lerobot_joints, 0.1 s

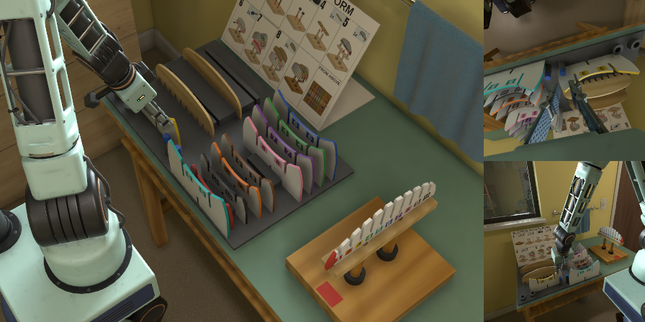R joints -66 23 -13 135 -52 16 104, 334 270 144, 37 0 -93, 1 100 0, 24. Torso joints 379. Base. Camera -65 -584 1195, 36 49 -80, 80 -60 -1
{"j1.pos": -65.8, "j2.pos": 23.1, "j3.pos": -13.4, "j4.pos": 134.5, "j5.pos": -52.1, "j6.pos": 15.9, "j7.pos": 104.2, "grip.pos": 17, "t1.pos": 379.0, "forward.pos": 0.0, "left.pos": 0.0, "turn_left.pos": 0.0}

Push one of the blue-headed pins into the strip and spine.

{"j1.pos": -66.1, "j2.pos": 23.5, "j3.pos": -13.7, "j4.pos": 134.5, "j5.pos": -52.4, "j6.pos": 15.6, "j7.pos": 104.6, "grip.pos": 17, "t1.pos": 379.0, "forward.pos": 0.0, "left.pos": 0.0, "turn_left.pos": 0.0}
